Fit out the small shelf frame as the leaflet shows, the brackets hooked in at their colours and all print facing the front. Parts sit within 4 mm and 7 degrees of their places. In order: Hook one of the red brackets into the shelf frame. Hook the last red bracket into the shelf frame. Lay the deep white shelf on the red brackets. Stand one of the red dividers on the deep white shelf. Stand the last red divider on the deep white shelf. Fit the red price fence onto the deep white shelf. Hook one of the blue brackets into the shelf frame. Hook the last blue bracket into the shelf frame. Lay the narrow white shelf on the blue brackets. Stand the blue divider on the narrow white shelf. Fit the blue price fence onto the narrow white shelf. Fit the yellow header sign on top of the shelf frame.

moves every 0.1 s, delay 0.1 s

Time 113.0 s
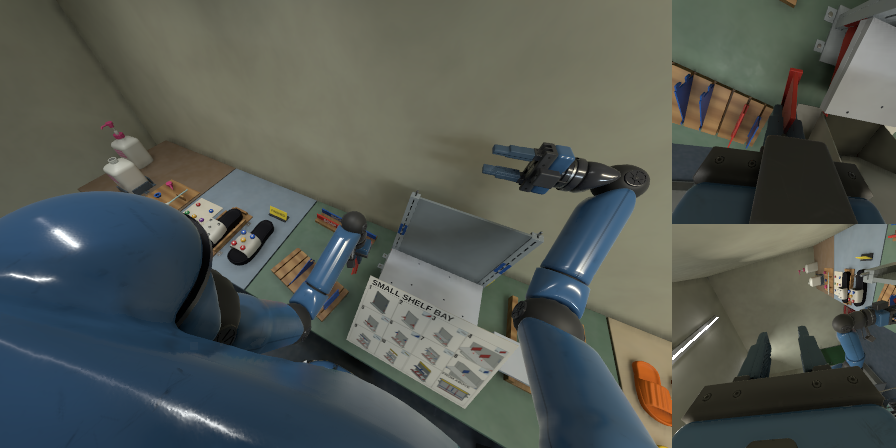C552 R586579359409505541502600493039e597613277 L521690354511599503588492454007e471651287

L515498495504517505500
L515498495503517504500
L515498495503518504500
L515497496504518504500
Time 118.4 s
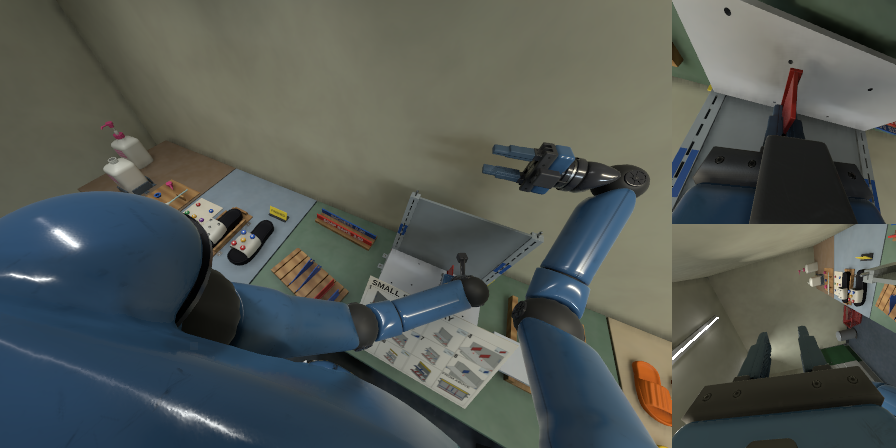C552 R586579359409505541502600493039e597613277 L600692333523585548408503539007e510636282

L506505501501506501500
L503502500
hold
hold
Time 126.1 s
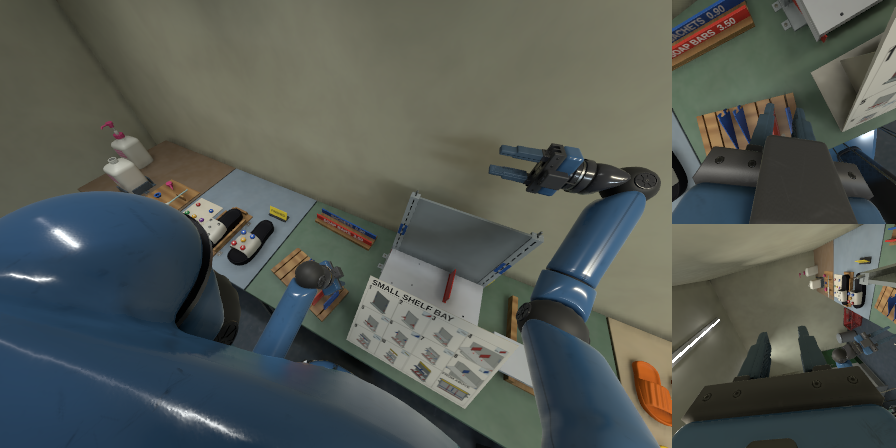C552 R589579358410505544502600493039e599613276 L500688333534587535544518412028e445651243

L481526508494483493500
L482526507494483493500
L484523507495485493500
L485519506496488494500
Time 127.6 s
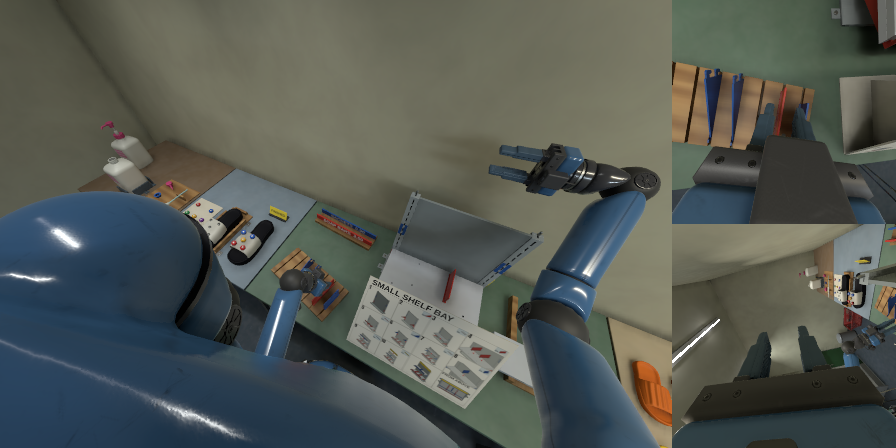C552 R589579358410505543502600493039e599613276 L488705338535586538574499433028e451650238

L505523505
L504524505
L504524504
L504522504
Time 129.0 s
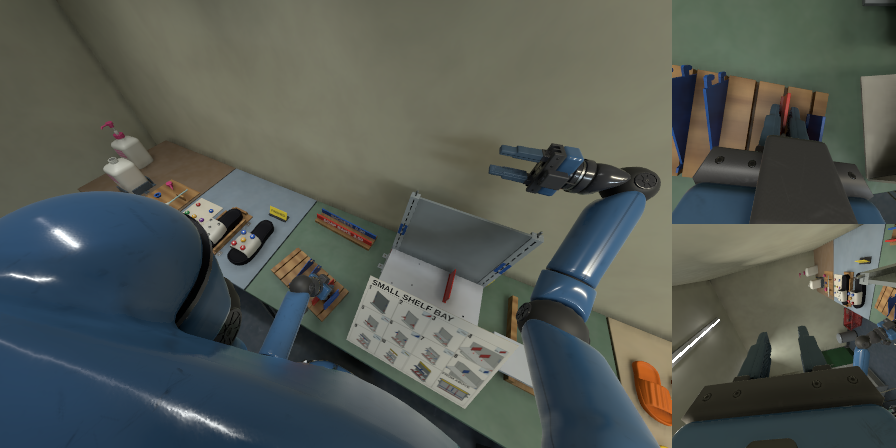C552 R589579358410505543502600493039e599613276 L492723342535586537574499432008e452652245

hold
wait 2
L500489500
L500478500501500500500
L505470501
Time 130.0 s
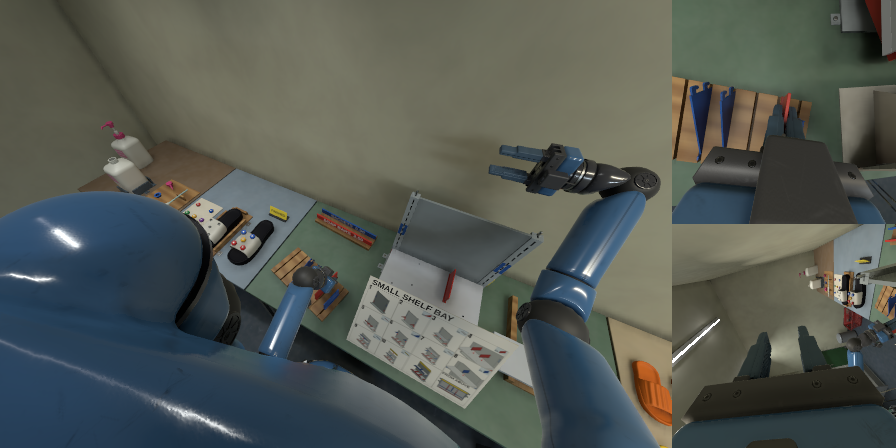C552 R589579358410505543502600493039e599613276 L497707343534586538574500433007e450653246

L540471512497497501500
L541472511497498501500
L542472510497497501500
L543473509498497501500
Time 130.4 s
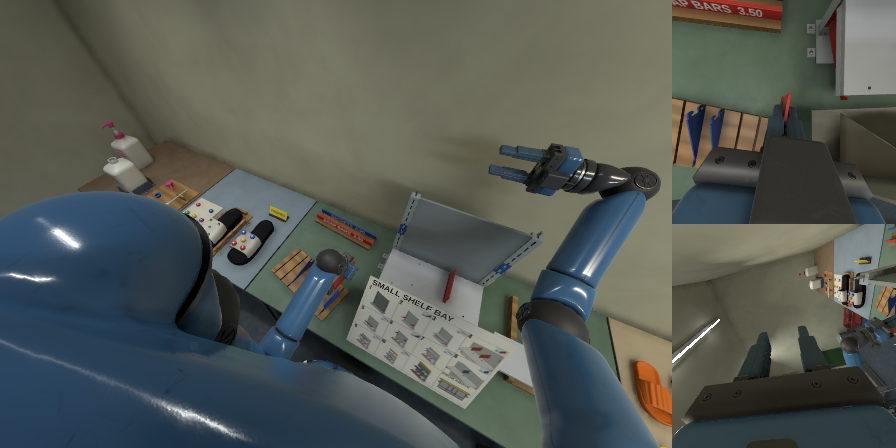C552 R589579358410505544502600493039e599613276 L514694348530588536577499437007e454655261

L543474509498497501500
L544477508498497500500
L546480508498496500500
L548486507499496500500
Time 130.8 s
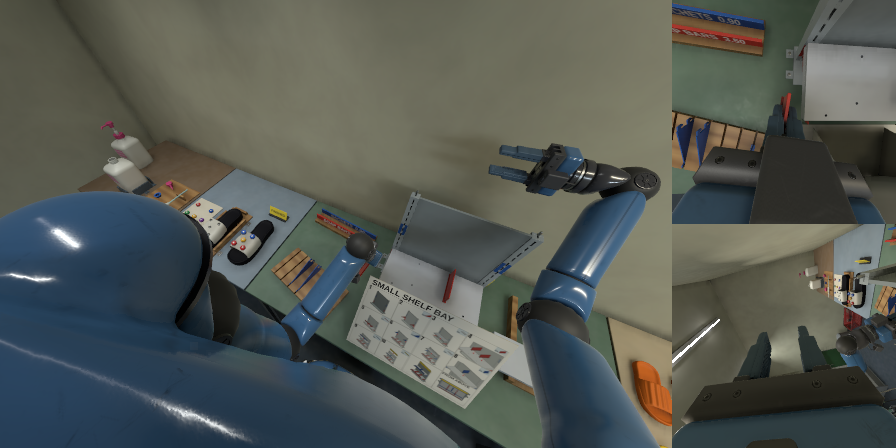C552 R589579358410505544502600493039e599613276 L533682353527590534581499441007e466654276

L549493507500496500500
L549503505502496500500
L549510502503496499500
L546517498504496498500
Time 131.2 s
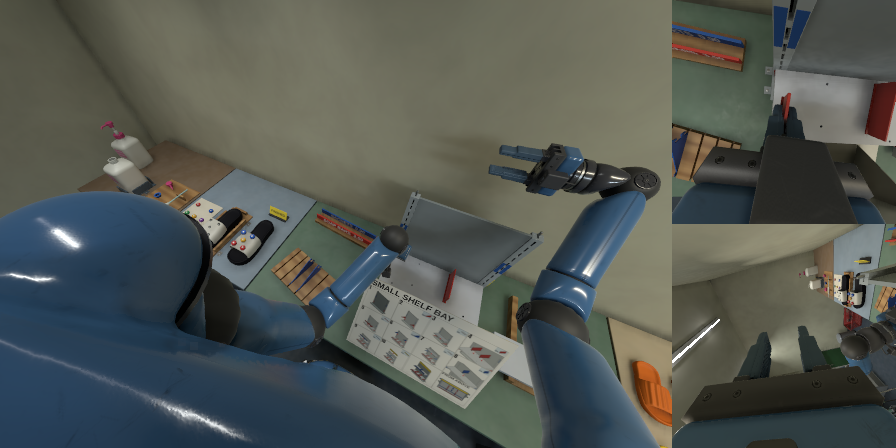C552 R589579358410505544502600493039e599613276 L555680356524590536584499446007e481649286

L543522495505496498500
L536523492505497498500
L529520492504498497500
L519515495503499498500
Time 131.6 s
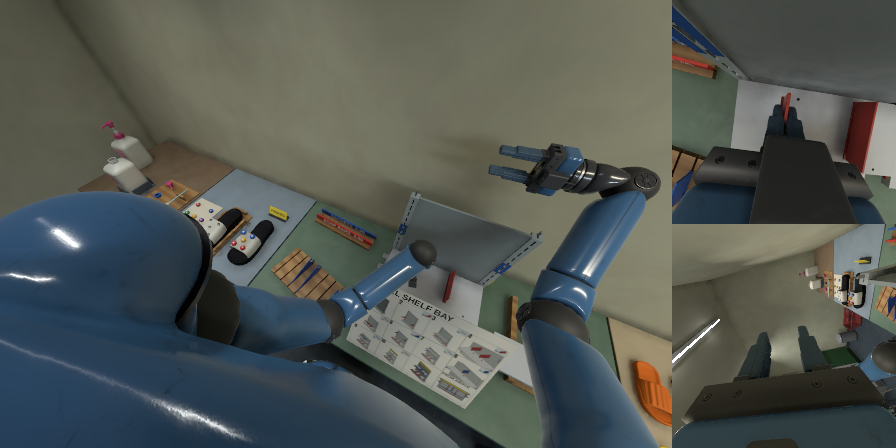C552 R589579358410505544502600493039e599613276 L574688354523587543588501452007e492645287

L511509497502499499500
L505504499
hold
hold
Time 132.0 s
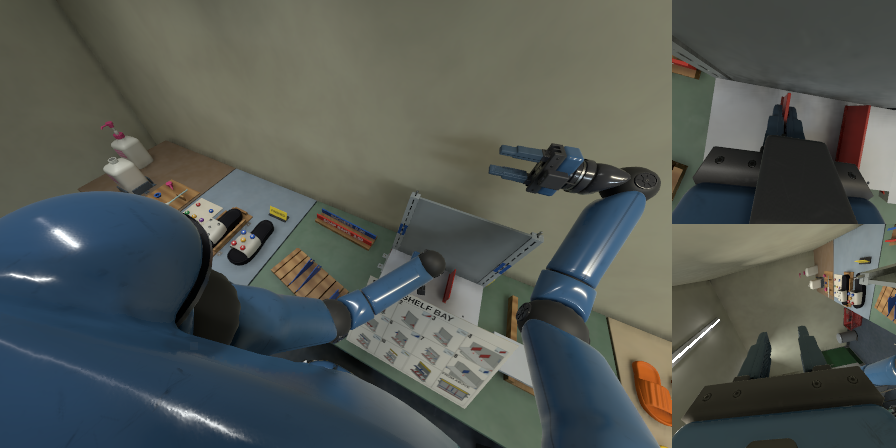C552 R589579358410505544502600493039e599613276 L580693353524585547588501453007e496644287

hold
hold
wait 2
L501503502500500499500
L502507504
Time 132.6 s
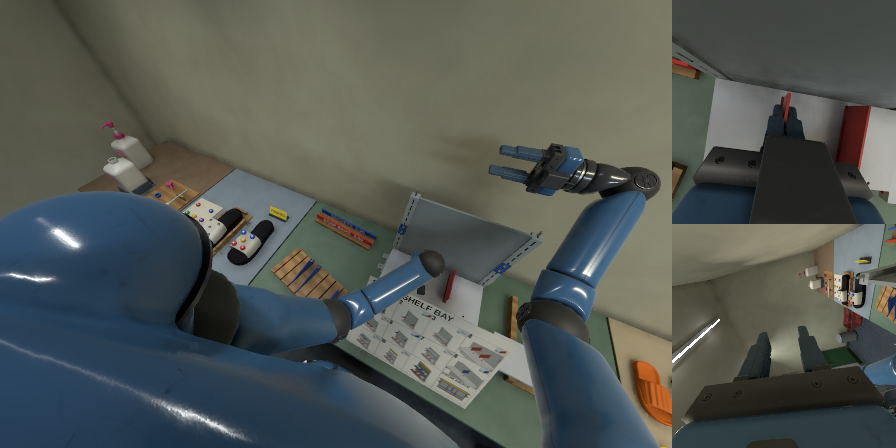C552 R589579358410505543502600493039e599613276 L580694353525585547588500453007e496644287

L501508504
L500507501
L500507500
L500508499
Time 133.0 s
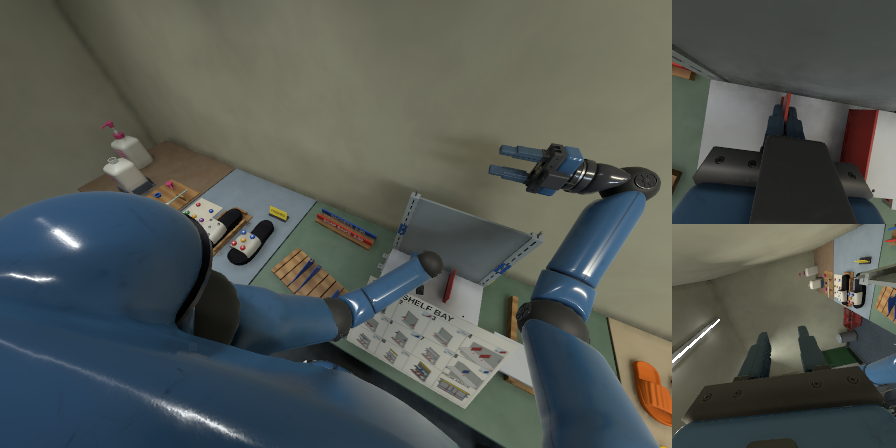C552 R589579358410505544502600493039e599613276 L580697354525585547588500453007e496643288

L499507500
L500505500
hold
hold
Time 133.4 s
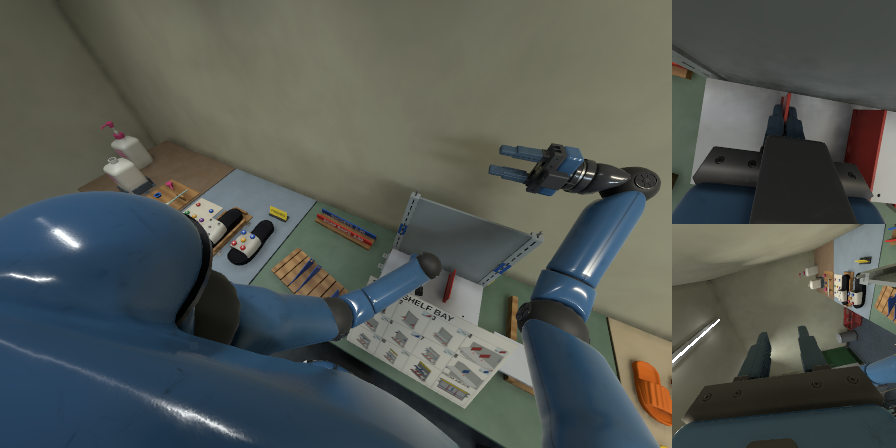C552 R589579358410505544502600493039e599613276 L581699354525585547588500453007e496643288

hold
L499502500500500500513
hold
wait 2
L500501500
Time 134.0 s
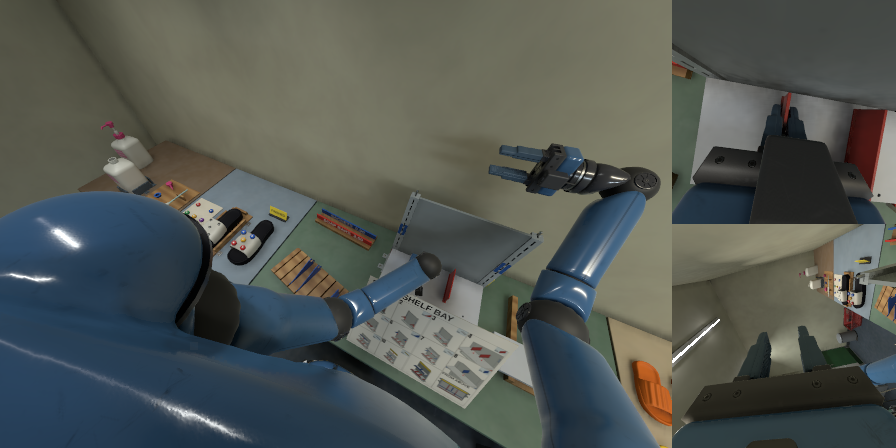C552 R589579358410505544502600493039e599613276 L580700354525585546588500453020e496643288

hold
hold
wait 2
R506491500501501499500 L498489497500499500508
R512481501502502498500 L496477494
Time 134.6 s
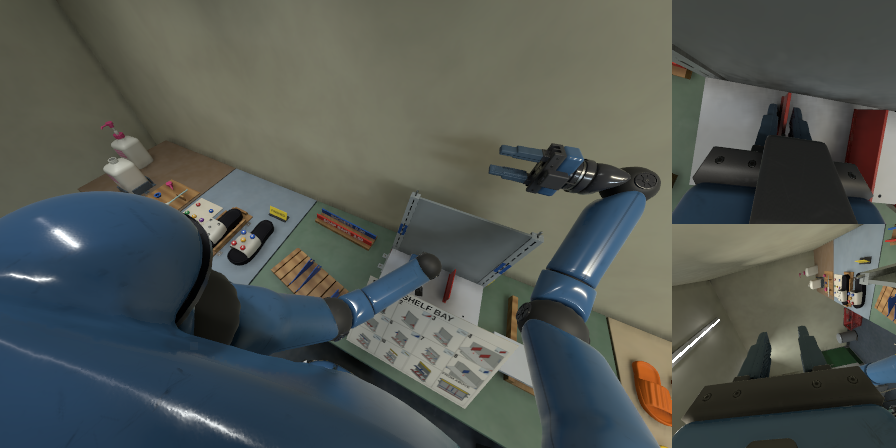C552 R589579358410505543502600493039e599613276 L581699354525585547588500453020e496643288

R518470501503503498500 L495470493
R522464500503504497500 L492467494500498500500
R522465500503503497500 L481467504499493500500
R518471500503503498500 L468470516497487499500
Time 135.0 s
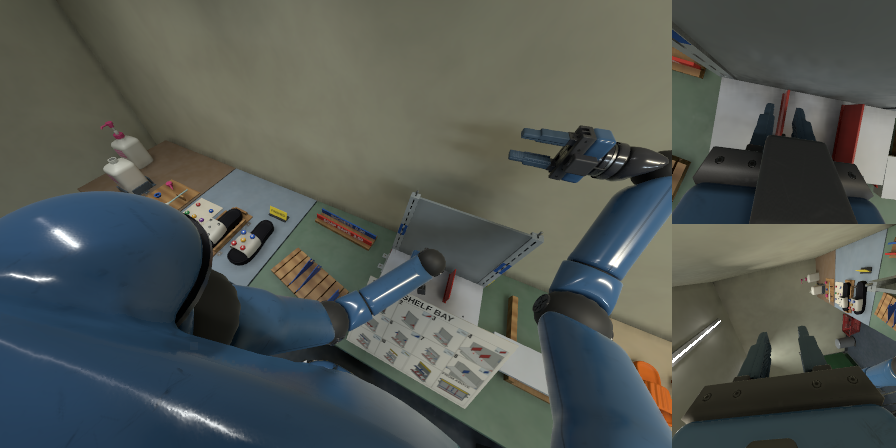C552 R597567358412506547505600497039e604604277 L578687351524585547589500455028e494645286

R512480500502502499500 L460477525497483499500
R506488501501501499500 L457483528497481499500
R502494501 L455486530497481499500
L456487530498481499500
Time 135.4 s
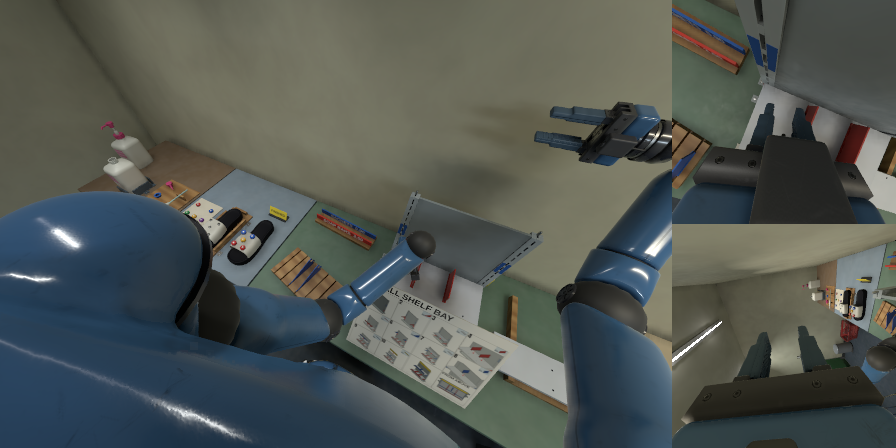C552 R603557358414507550508600500039e609596279 L562677361515587548597497477028e490646289

L458489531498481499500
L460489533498481499500
L462488535498481499500
L463488536498481498500
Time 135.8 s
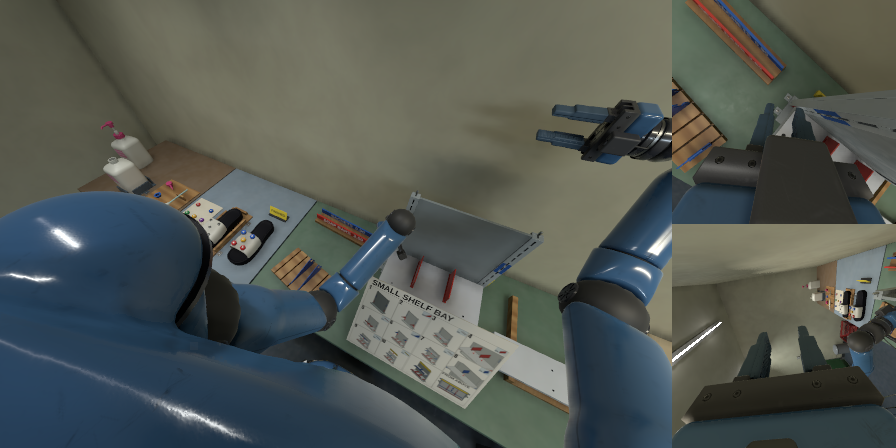C552 R603557358414507550508600500039e609596279 L541671376501588547599494509028e487644297

L463489536498481498500
L465489535498482499500
L469490532498484499500
L474491527498486499500
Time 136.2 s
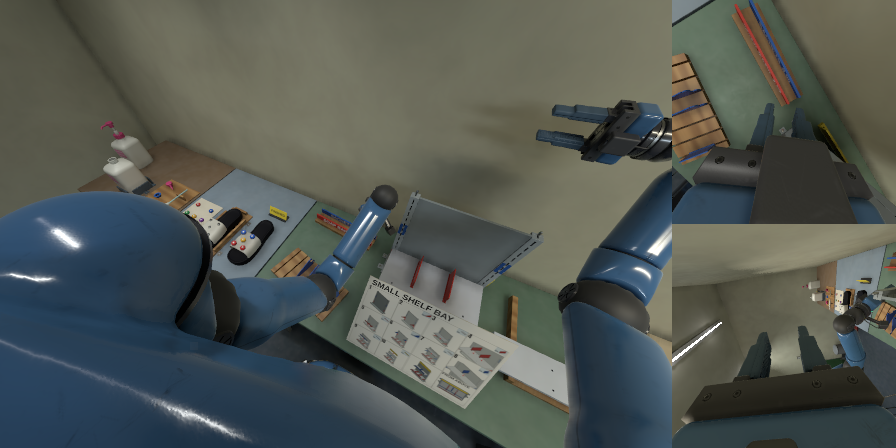C552 R603557358414507550508600500039e609596278 L527667390492590543594492533028e486641305

L481493518499490499500
L488496511500494500500
L495498505500497500500
hold
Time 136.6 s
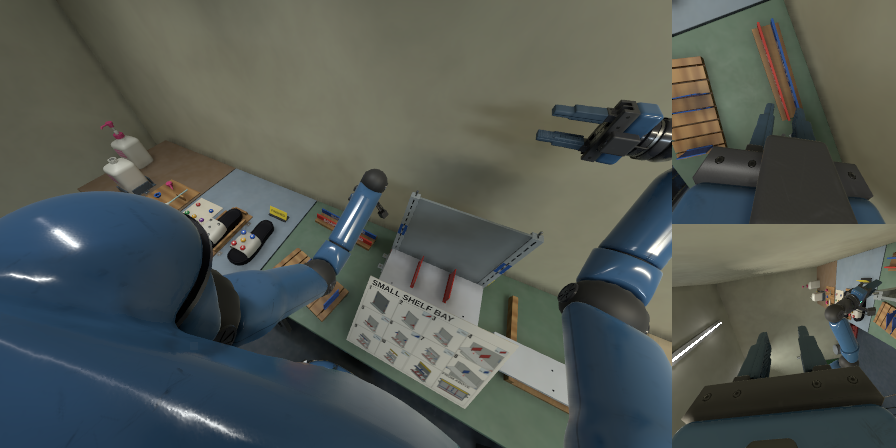C552 R603557358414507550508600500039e609596278 L519664399487591540587492548028e486637312

hold
hold
R500501500 L499501500
R500505500e500506500 L499505500e500505500
R500511500e500512500 L500511500e500512500
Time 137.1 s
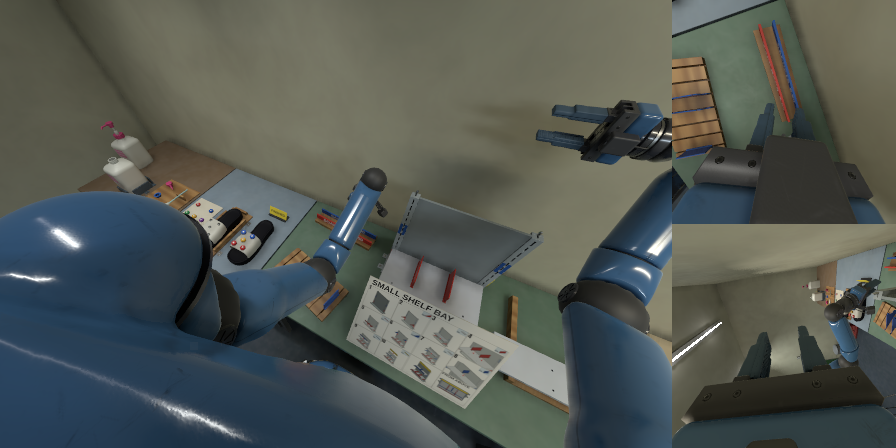C552 R603557358414507550508600500039e609596278 L518664399487591540587492549028e486637312

R500516500e500518500 L500517499e501518500
R500520500e500522500 L500521500e500520500
R500525500e499525499 L500525500e500521499
R500525500e499524499 L500524500e500521499
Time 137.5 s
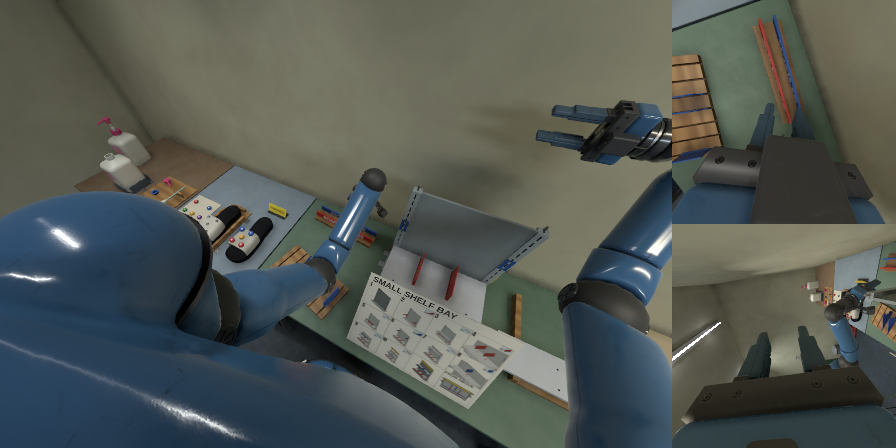C552 R603558358414507550508600500039e609596278 L518664399487591540587492549028e486637312

R500521499e500522499 L500521499e500521500
R500521499e500522499 L500521499e500521500
R500521499e500522500 L500522499e500521500
R500521500e500522500 L500521500e500521500
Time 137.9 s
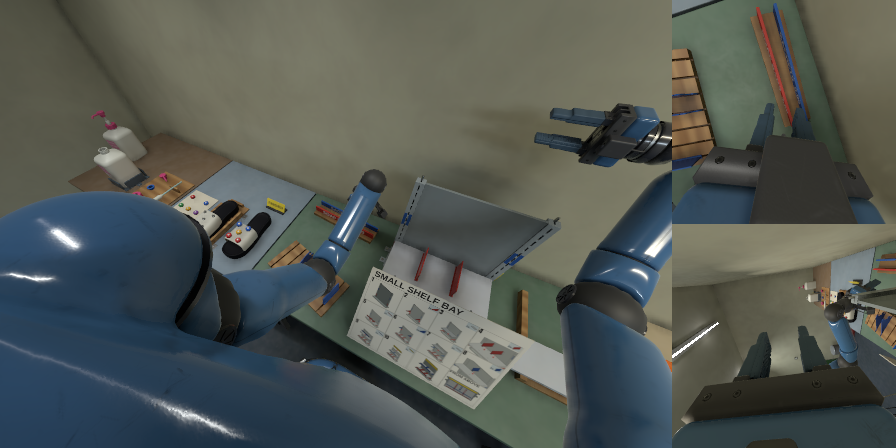C552 R603559358414507550508600500039e609597278 L518666399487591540587492549028e486637312

R500520500e500522500 L500520500e500521501
R500520500e500522500 L499520500e500521501
R499520500e500521500 L499520500e500521500
R499521500e500522500 L500521500e500520500
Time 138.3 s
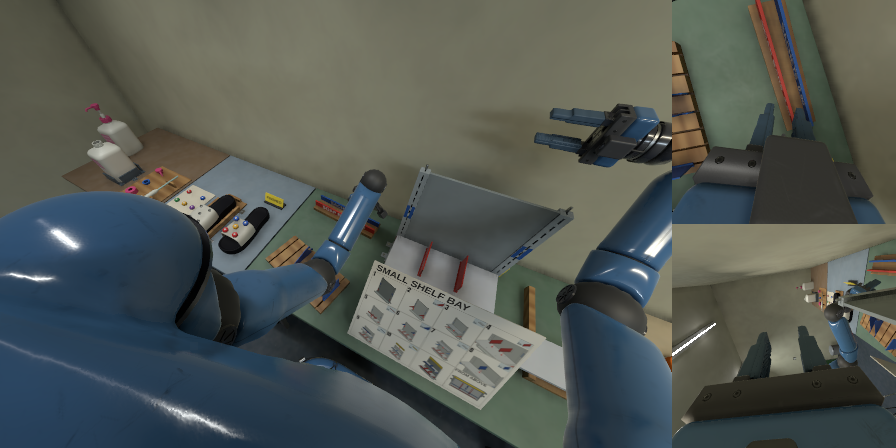C552 R603559358414507550508600500039e608597278 L518666399487591540587492549028e486637312

R500520499e500521500 L500520499e500520500
R500519499e500521500 L500519499e500520500
R500519500e500520500 L500519500e500520500
R500520500e500521500 L500520500e500520501
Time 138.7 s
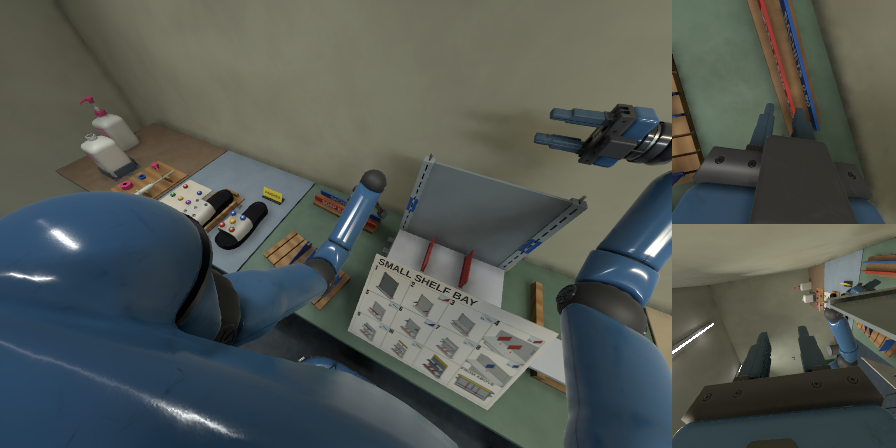C552 R603559358414507550508600500039e609597278 L518666399487591540587492549028e486637312

R500518500e500520500 L500518500e501520501
R500513500e501517501 L500514500e501519502
R499507499 L500507500e501512501
R499502499
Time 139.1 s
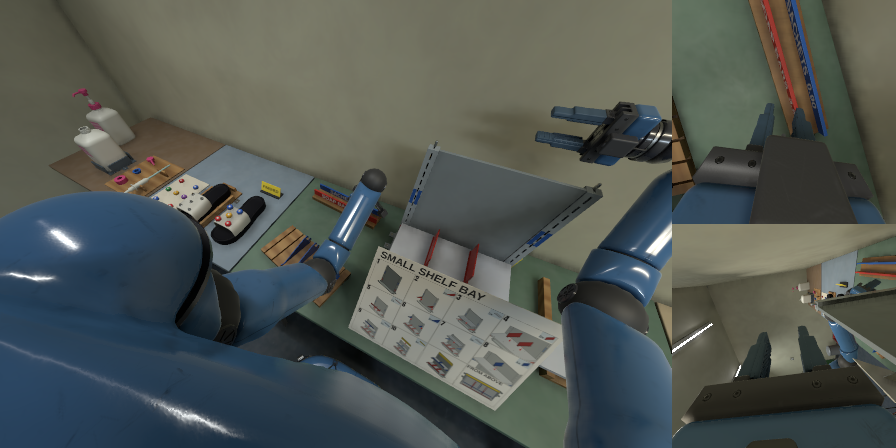C552 R603557358414507550508600500039e609596278 L518664399487591539587492549028e486637312

hold
L499500499
hold
hold
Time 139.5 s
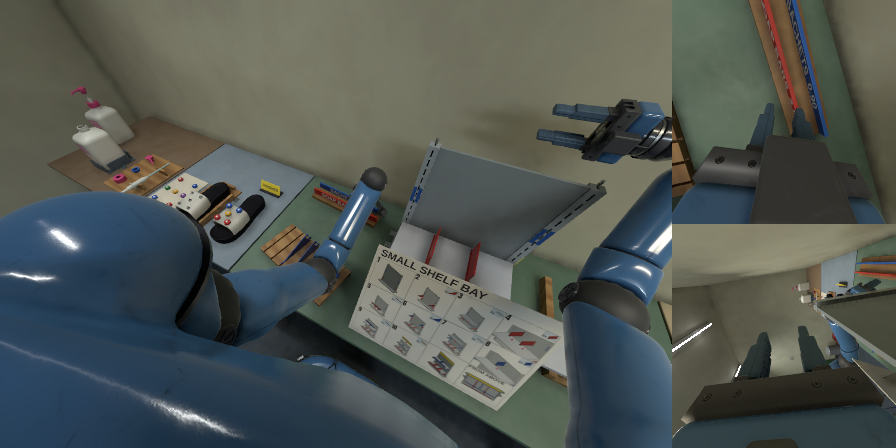C552 R603557358414507550508600500039e609596279 L518664399487591540587492549028e486637312

L497499505499496500500
L493497510498491500500
R500500500 L489494516498487500500
L487493519498484500500
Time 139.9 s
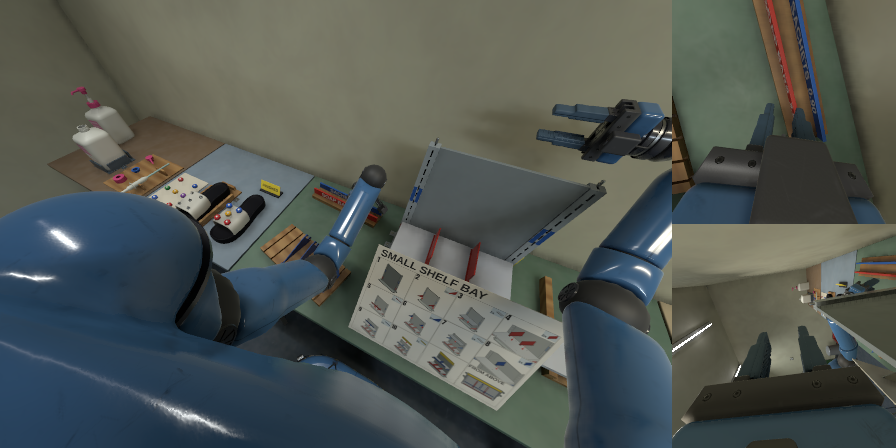C552 R603557358414507550508600500039e609596279 L517663402484591537584492554028e487635315

L486492521497483499500
L487492521497483499500
L488493518498484500500
L489494514498487500500
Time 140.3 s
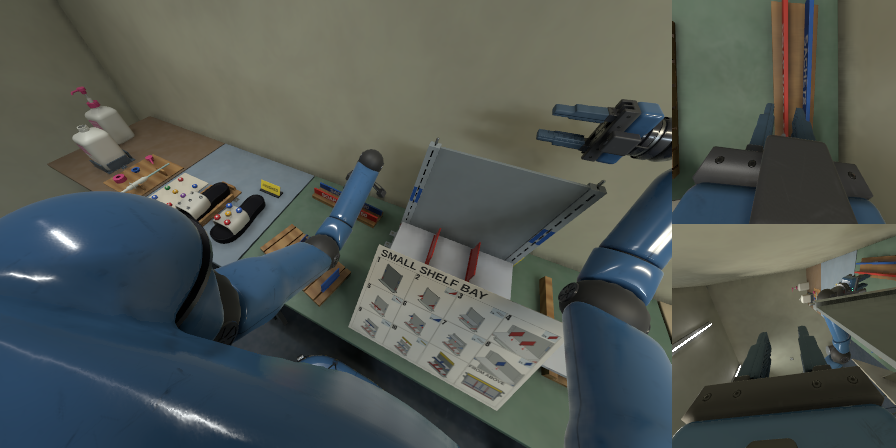C552 R603557358414507550508600500039e609596278 L511660410477593529567494574028e489625325

L492495509499491500500
L496496506500495500500
L498498503500498500500
hold
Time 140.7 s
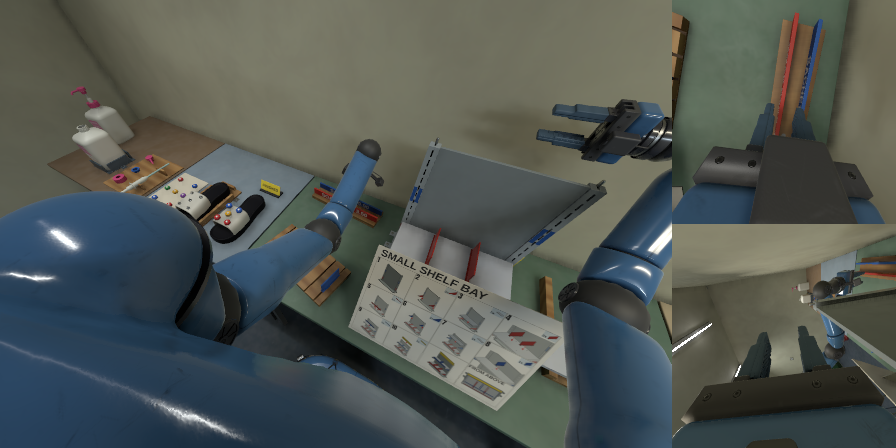C552 R603557358414507550508600500039e609596278 L508658415472593523556496583028e489619331

hold
hold
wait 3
L499511501499500500500
L498522502498500501500
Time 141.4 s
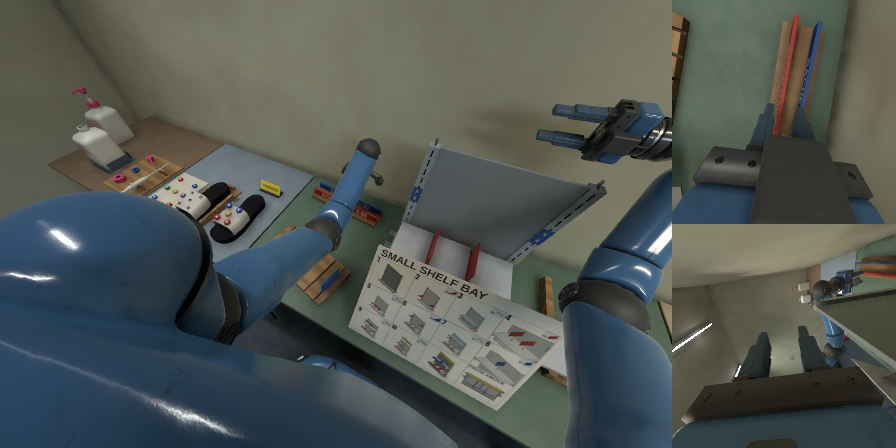C552 R603557358414507550508600500039e609596279 L507658415472593523555496583028e489618332

L497527503498501501500
L496528504498501501500
L496528503
L496525502
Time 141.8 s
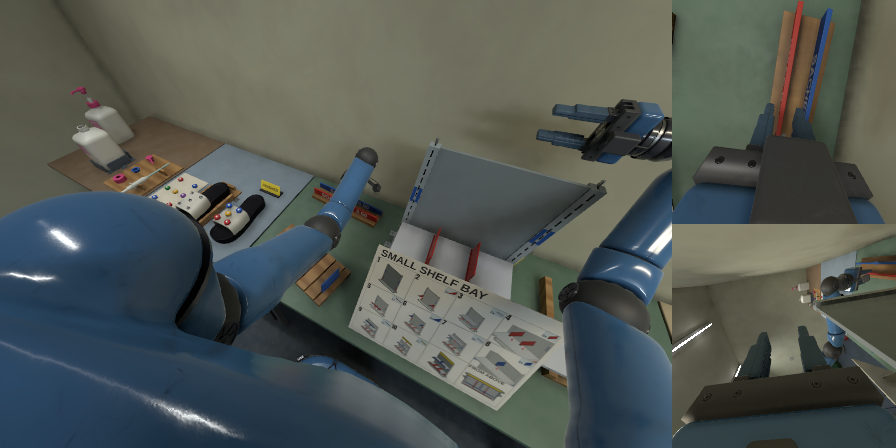C552 R603557358414507550508600500039e609596278 L506669417471594520556500583028e489617333

L497520501
L498514501
L499507501
hold
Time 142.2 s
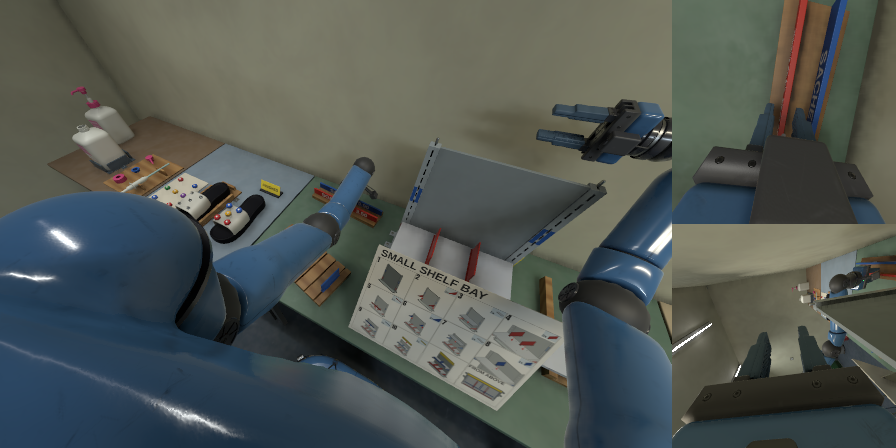C552 R603557358414507550508600500039e609596279 L505678417471594520556500583028e489616334

hold
hold
L499499500500500500472
hold
L500500500
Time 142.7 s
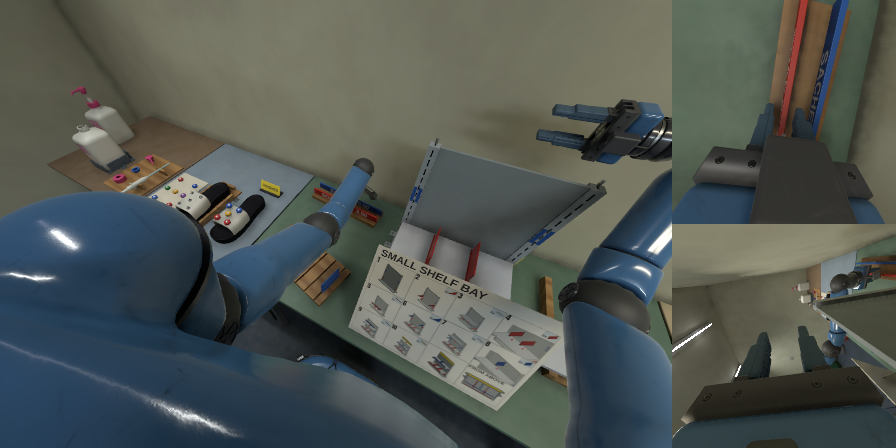C552 R603557358414507550508600500039e609596278 L505679418471594520556500583028e488616334

hold
hold
hold
hold
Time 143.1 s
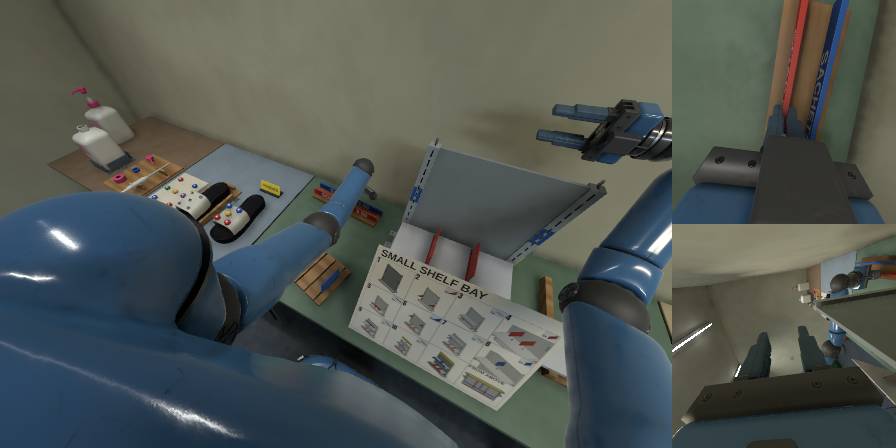C552 R603557358414507550508600500039e609596279 L505679418471594520556500583007e488616334

hold
L500490500
L499480500
L497472500501498499500
L493468499502496499500
L485464498504492497500
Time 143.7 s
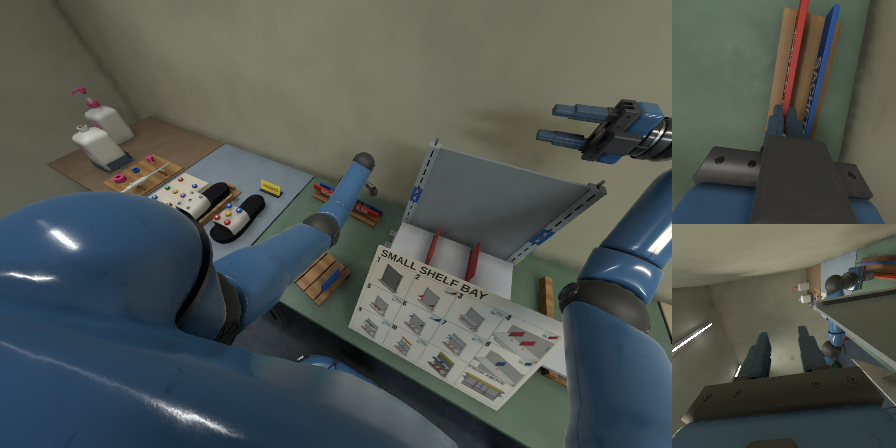C552 R603557358414507550508600500039e609596278 L504671418471594520555499583007e488617333

L478461497506489496500
L475463496508487495500
L476466496508487495500
L479472496506489496500
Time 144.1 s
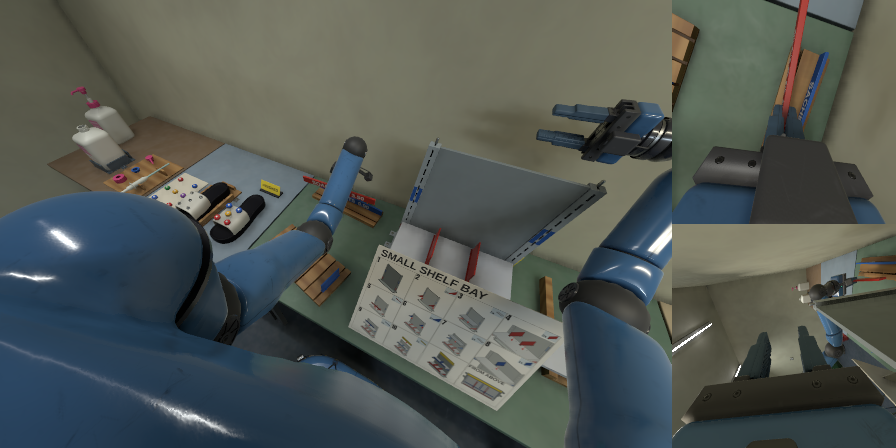C552 R603557358414507550508600500039e609596278 L496655417474593525541488590007e483622331

L482477497505491497500
L488485498504493498500
L492490499502496499500
hold
